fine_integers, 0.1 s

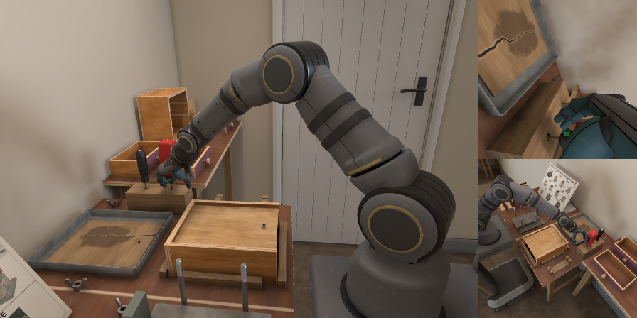R 536 -346 108, -5 -47 -88, 99 -11 0, 63, tips 13 2 104, 17 77 105, 4 78 105. Base. Camera 228 387 479, 15 -92 -36, -99 -15 -4
53604,-34556,10833,20676,18425,-5107,6300,1299,177,10425,1748,7716,10495,363,7758,10535,0,0,0

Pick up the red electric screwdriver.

54030,-32457,12205,20672,18425,-5106,7369,1299,-623,10425,1748,8416,10495,363,8458,10535,-2,-18,0
